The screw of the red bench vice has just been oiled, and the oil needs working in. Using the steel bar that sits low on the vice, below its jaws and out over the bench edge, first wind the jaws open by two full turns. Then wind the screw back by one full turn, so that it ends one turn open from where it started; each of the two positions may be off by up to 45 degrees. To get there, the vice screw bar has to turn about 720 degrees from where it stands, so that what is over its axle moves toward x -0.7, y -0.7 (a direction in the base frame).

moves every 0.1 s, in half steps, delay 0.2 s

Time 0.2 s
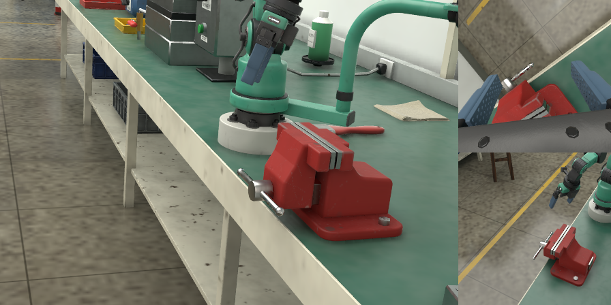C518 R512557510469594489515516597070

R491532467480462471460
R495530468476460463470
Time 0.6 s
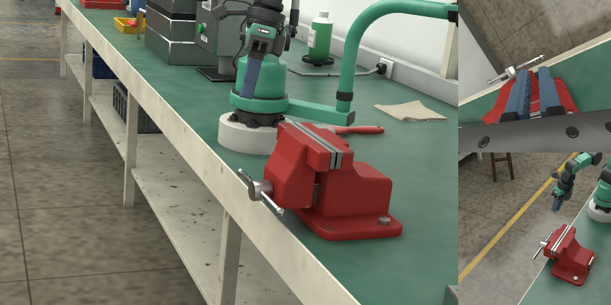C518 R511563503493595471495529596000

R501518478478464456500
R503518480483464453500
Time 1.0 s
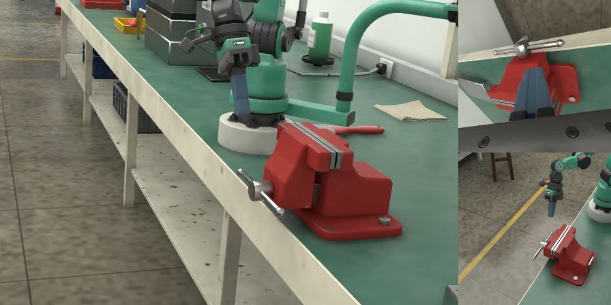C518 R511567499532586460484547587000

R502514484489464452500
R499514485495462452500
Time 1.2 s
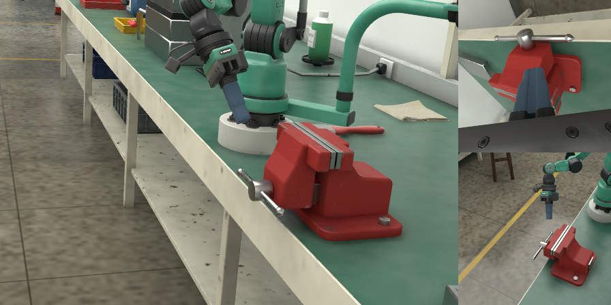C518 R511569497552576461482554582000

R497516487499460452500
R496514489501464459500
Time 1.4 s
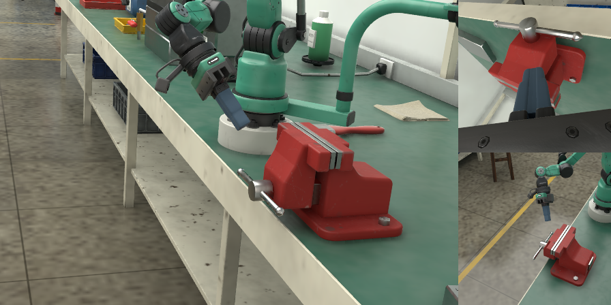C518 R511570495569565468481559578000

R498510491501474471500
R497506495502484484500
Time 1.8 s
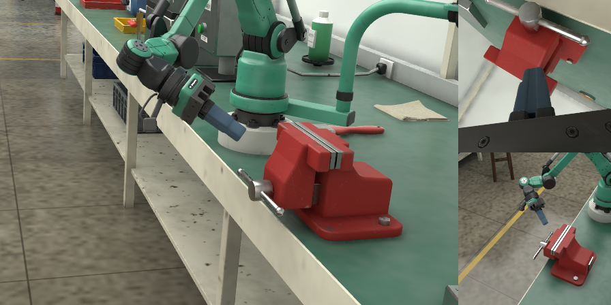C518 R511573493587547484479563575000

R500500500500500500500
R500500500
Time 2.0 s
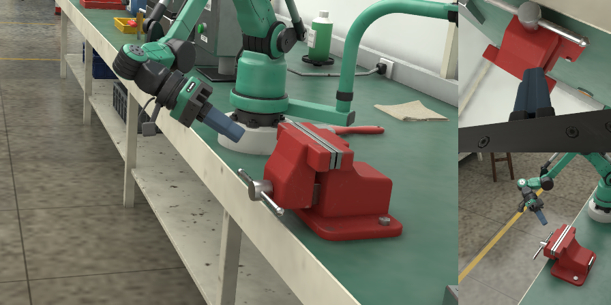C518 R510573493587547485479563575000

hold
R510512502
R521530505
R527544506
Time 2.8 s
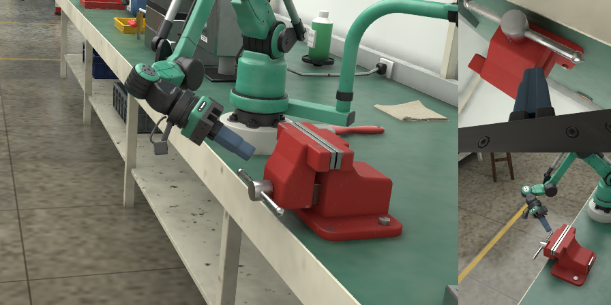C518 R516582495587546483480564574000

R497554503
R500568490
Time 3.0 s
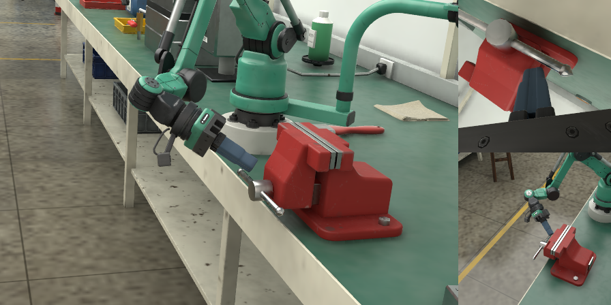C518 R516586496587546483481564574000

R505572472503498503500
R511564453503496503500
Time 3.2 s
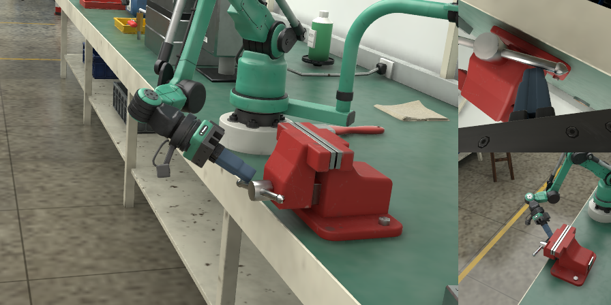C518 R516592496587546483480564574000

R515548438503494503500
R519526428503494503500
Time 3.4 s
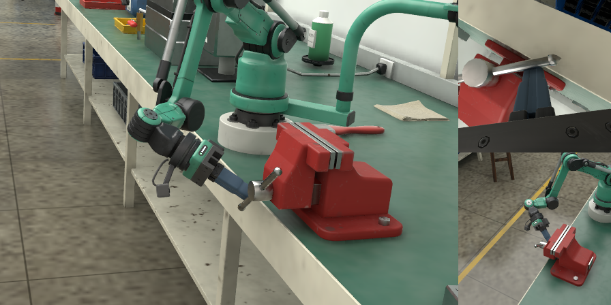C518 R517599493587546485479563575000

R520502425503496503500
R521478429503496503500
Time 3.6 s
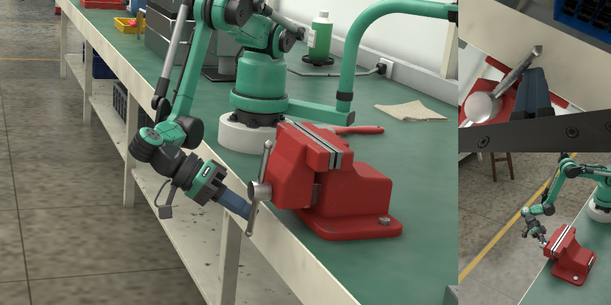C518 R519603486587547488477562575000

R519460439504496501500
R516444448502498500500
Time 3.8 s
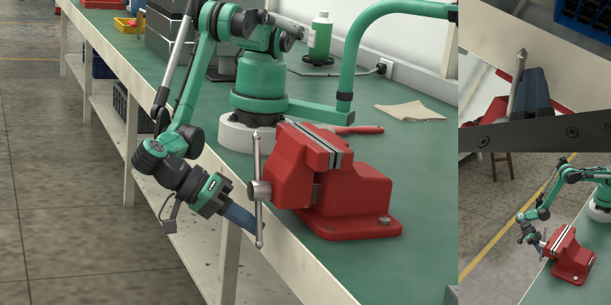C518 R521603479587548490475561575000

R513430462
R508422485
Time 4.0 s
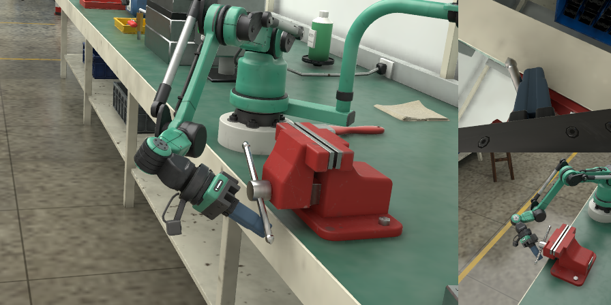C518 R523598473587549492473560576000

R502420507499502498500
R493424529
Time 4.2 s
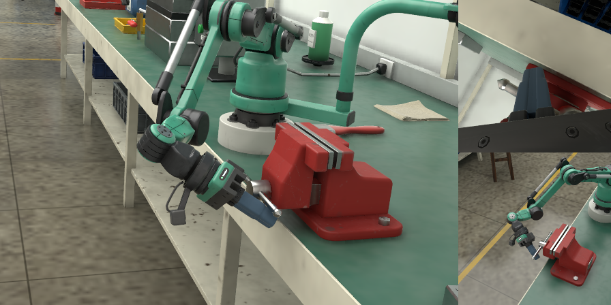C518 R523593470587549492473560576000

R486434550497504497500
R480454567497506497500
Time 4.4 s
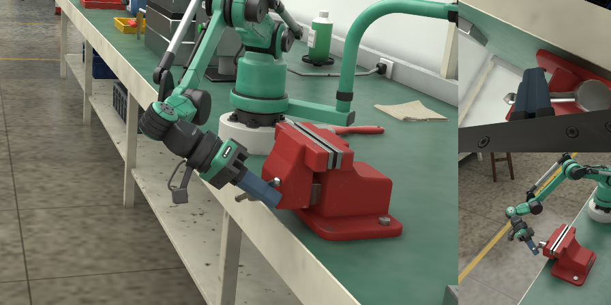C518 R523583471587549491474560575000

R478476577497506497500
R477504579497504497500
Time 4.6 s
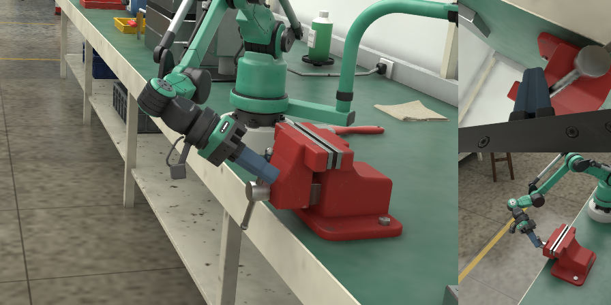C518 R521577477587548488476562575000

R477528579499504498500
R482550568
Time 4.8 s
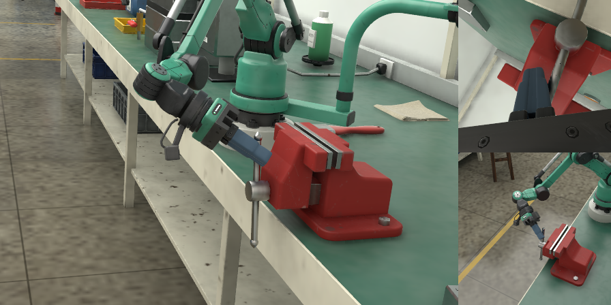C518 R518576484587547486478563575000

R484568552500502500500
R490578524
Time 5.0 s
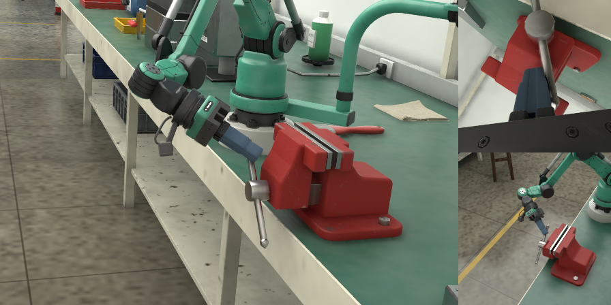C518 R516580491587546484480564574000

R496584501501498502500
R504578476
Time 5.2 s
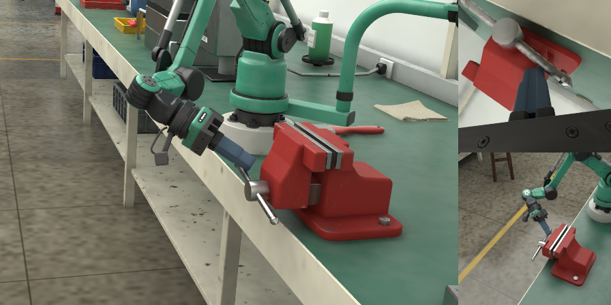C518 R515587495587546483481564574000

R511568455503496503500
R515550438503496503500
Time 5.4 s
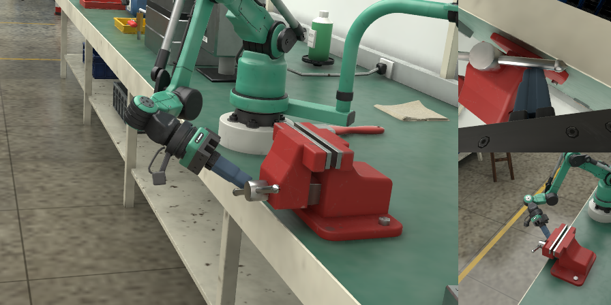C518 R515595495587546484480564574000

R519526428503494503500
R520504425503494503500
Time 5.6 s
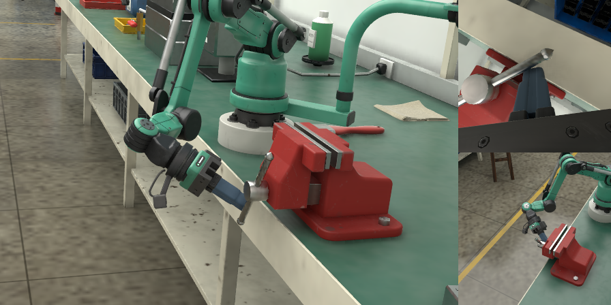C518 R517602490587547486478563575000

R521480429503496503500
R519460439504496501500
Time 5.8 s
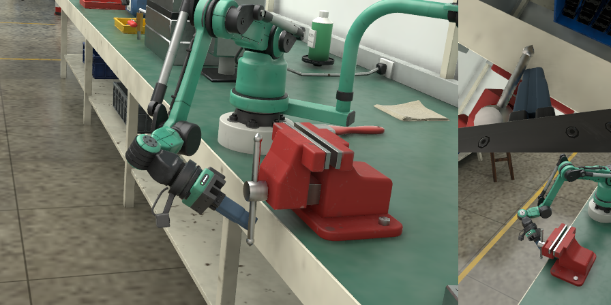C518 R519604482587548489476562575000

R516442448
R513432464
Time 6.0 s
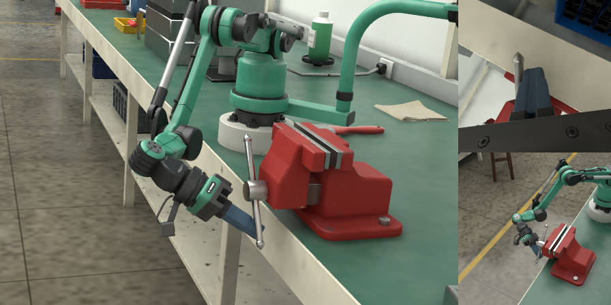C518 R520601475587549491474561575000

R508422483
R501422506
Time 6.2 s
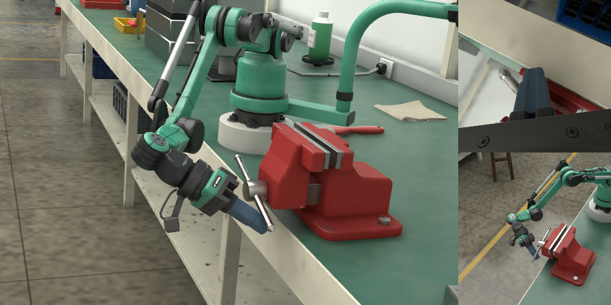C518 R522595470587549492473560575000

R493424529498502500500
R486438550497504497500
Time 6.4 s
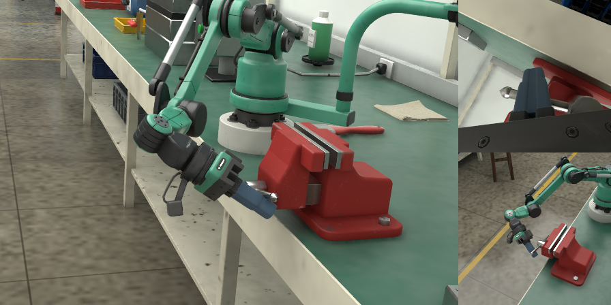C518 R522587469587549492474560576000

R482454568497506497500
R478480575497506497500
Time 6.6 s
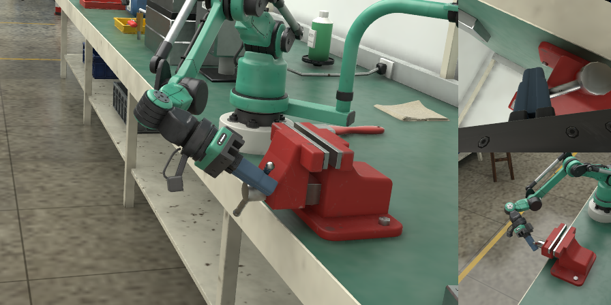C518 R521580473587549490474561575000

R477502581497506497500
R478524573
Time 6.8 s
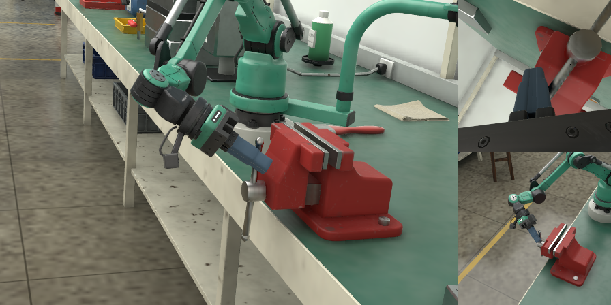C518 R519577478587548488476562575000

R483538562500502500500
R487542544500502500500
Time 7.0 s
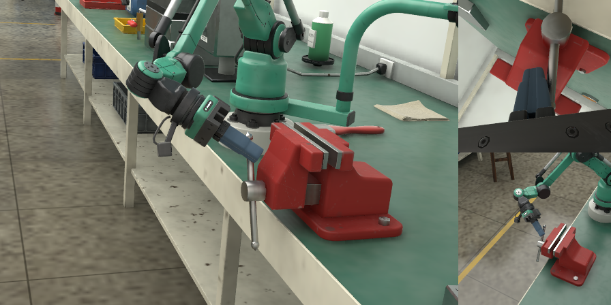C518 R516577487587547485479564574000

R491536529
R494524515
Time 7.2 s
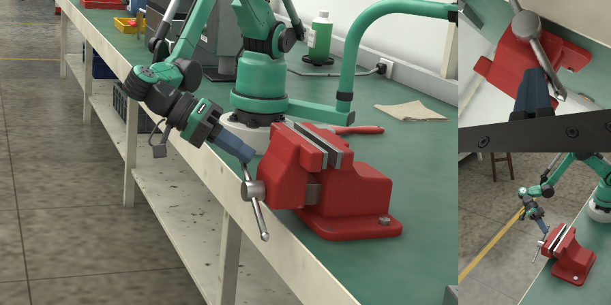C518 R514582493587546484480564574000

hold
hold
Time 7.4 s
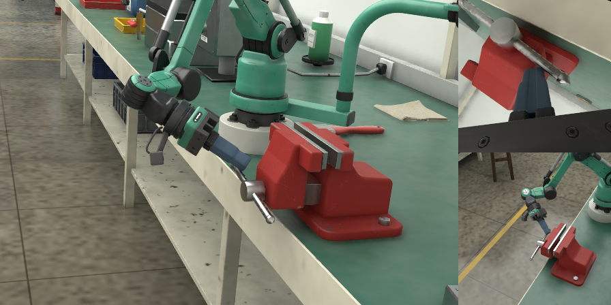C518 R513585495587546483480564574000

hold
R502486492
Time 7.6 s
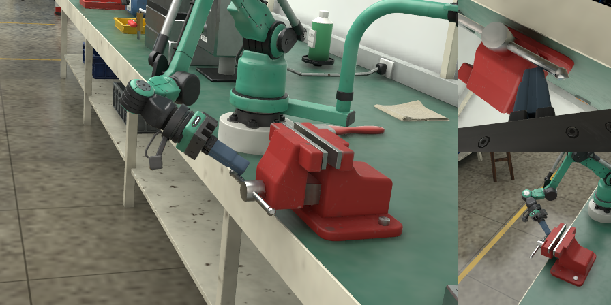C518 R513585495587546483480564574000

R504470482
R512458466502498500500
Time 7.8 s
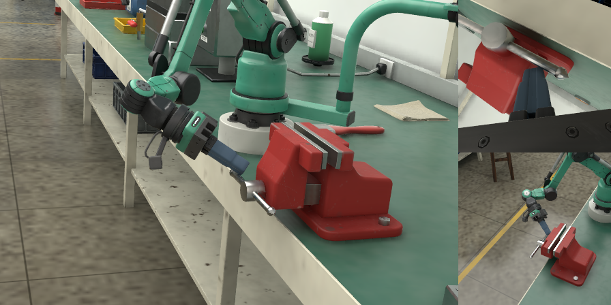C518 R513585495587546483480564574000

R518454451502496500500
R521466437502494500500
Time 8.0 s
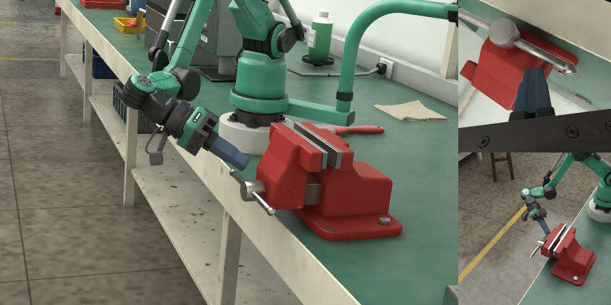C518 R514581493587546484480564574000

R523484429504494501500
R523508429504496501500
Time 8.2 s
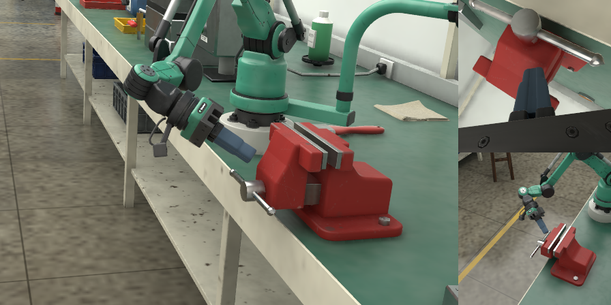C518 R516577487587547486478563575000

R522526435502496500500
R516538448502496500500
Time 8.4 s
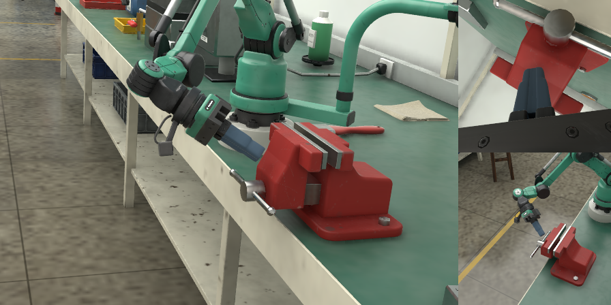C518 R518576481587547488476562575000

R511542463
R507540479501498502500
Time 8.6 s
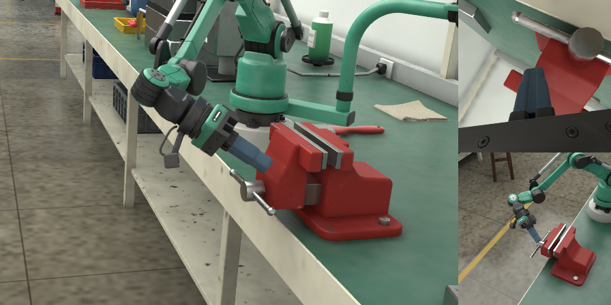C518 R521579473587548491475561575000

R503540488
R501546496
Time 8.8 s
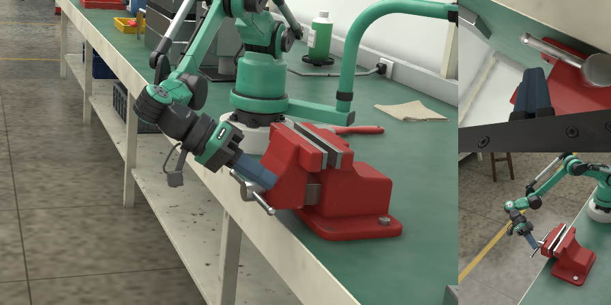C518 R522584470587548492474560575000

R497558503
R494562517
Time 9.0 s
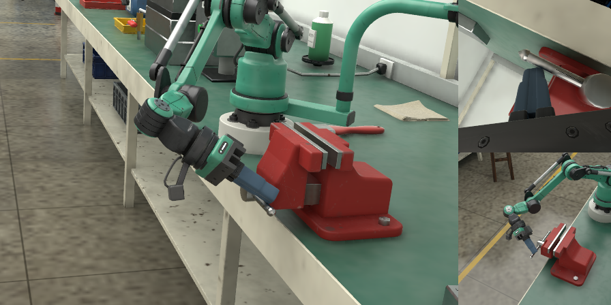C518 R522587469587548493473560575000

R489562530498504500500
R485554546
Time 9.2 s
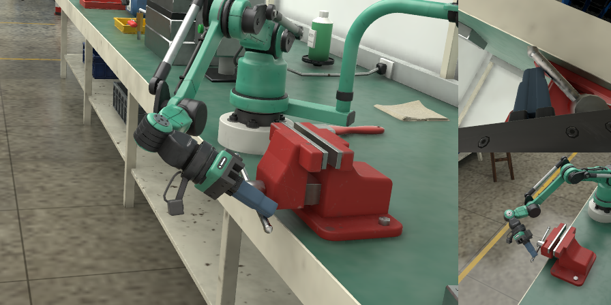C518 R522593470587548493473560575000

R482542559498504501500
R482526568496506501500
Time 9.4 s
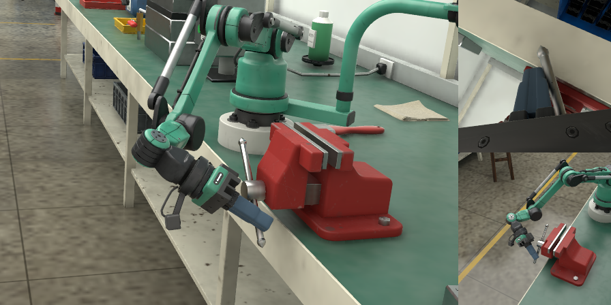C518 R521599473587548491475561575000

R481506572496506499500
R481484572497504497500
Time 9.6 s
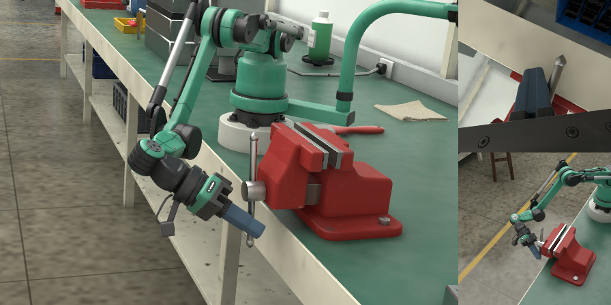C518 R518603479587548489476561575000

R485466564499504498500
R489446553498502500500
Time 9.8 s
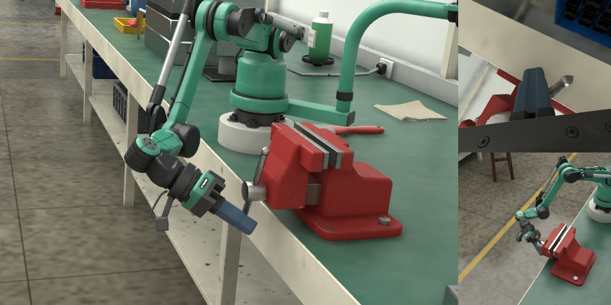C518 R516603487587548486478562575000

R493432537498502500500
R500422518
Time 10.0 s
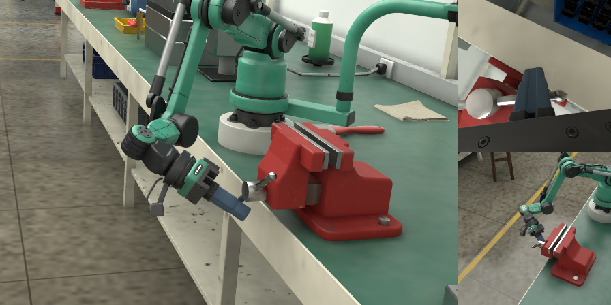C518 R514599492587547484480563575000

R507420496
R514426475500496498500
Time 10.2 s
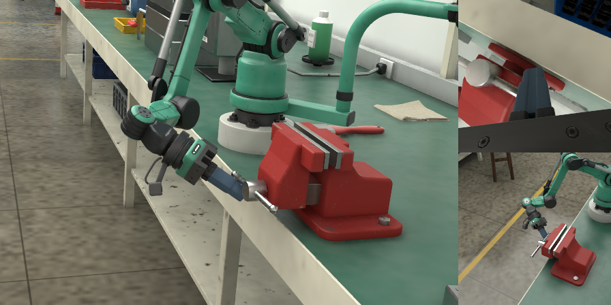C518 R513592495587547483480563575000

R518436457
R522454442502496500500
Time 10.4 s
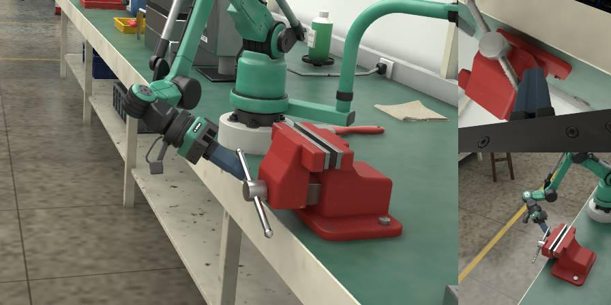C518 R514584494587547484480563575000

R525468430502496500500
R526492426502494500500
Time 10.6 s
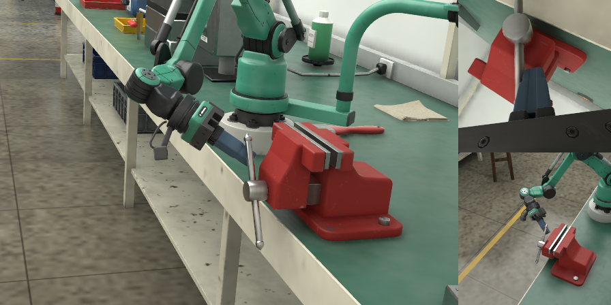C518 R516578489587547486479562575000

R523516429502494500500
R521534439
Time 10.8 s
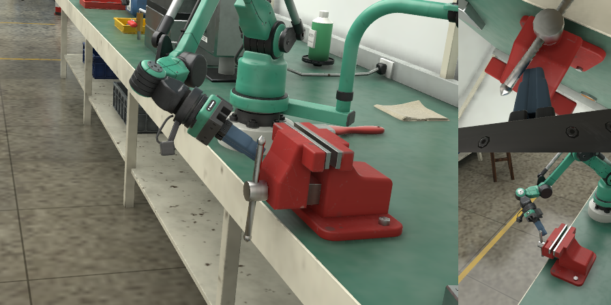C518 R519576482587548488477561575000

R515542452502498500500
R509540471
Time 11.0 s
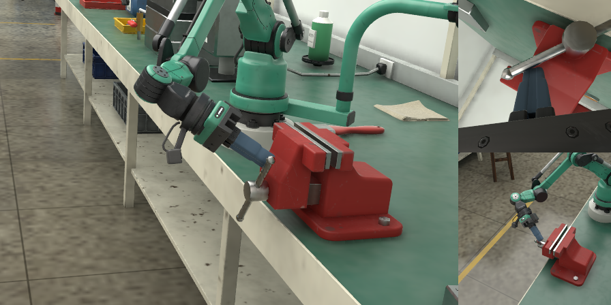C518 R522578475587548491474561575000

R502530484
R489506495
